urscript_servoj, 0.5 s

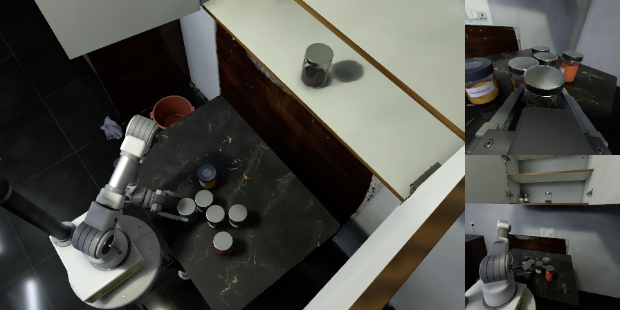R joints -28 68 17 140 83 -91 25, 323 0 75, 63 -71 -31, -75 -66 0, 71. Torso joints 338. Camera 199 -512 1494, 26 37 -89, 80 -60 -2
servoj([-0.4875, 1.1900, 0.2988, 2.4380, 1.4467, -1.5879, 0.4348])
rq_move(28)
set_torso([0.338])

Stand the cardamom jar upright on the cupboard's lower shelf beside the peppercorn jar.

servoj([-0.4861, 1.1836, 0.3036, 2.4420, 1.4511, -1.5910, 0.4324])
rq_move(59)
set_torso([0.381])
